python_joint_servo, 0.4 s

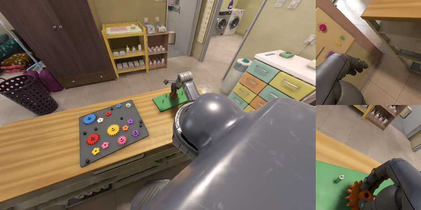R joints 92 44 -54 87 30 -76 12, 388 -611 877, 0 0 -100, 72 -69 0, 13, tips 15 32 124, 24 60 125, 7 61 126, -10 43 56, -22 42 51. L joints 106 4 -61 127 12 -92 -10, 331 410 875, 0 0 -100, -87 -50 0, 96, tips 15 12 123, 21 -106 124, 4 -106 125, -13 -107 122, -28 -104 102. Torso joints 559. Base. Head -50 48. Camera 83 -61 1419, 43 -51 -74, -76 -65 0
right.servo_j([1.611, 0.775, -0.942, 1.526, 0.526, -1.321, 0.204])
right.gripper.move(0.013)
right.move_thumb(0.015, 0.032, 0.124)
right.move_index(0.024, 0.060, 0.125)
right.move_middle(0.007, 0.061, 0.126)
right.move_ring(-0.010, 0.043, 0.056)
right.move_little(-0.022, 0.042, 0.051)
left.servo_j([1.848, 0.078, -1.059, 2.211, 0.211, -1.611, -0.166])
left.gripper.move(0.096)
left.move_thumb(0.015, 0.012, 0.123)
left.move_index(0.021, -0.106, 0.124)
left.move_middle(0.004, -0.106, 0.125)
left.move_ring(-0.013, -0.107, 0.122)
left.move_little(-0.028, -0.104, 0.102)
torso.move(0.559)
base.move(0.000, 0.000, 0.000)
head.move(-0.865, 0.835)

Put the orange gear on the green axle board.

right.servo_j([1.614, 0.753, -0.949, 1.513, 0.512, -1.295, 0.194])
right.gripper.move(0.000)
right.move_thumb(0.016, 0.040, 0.122)
right.move_index(0.023, 0.057, 0.124)
right.move_middle(0.006, 0.056, 0.123)
right.move_little(-0.022, 0.042, 0.050)
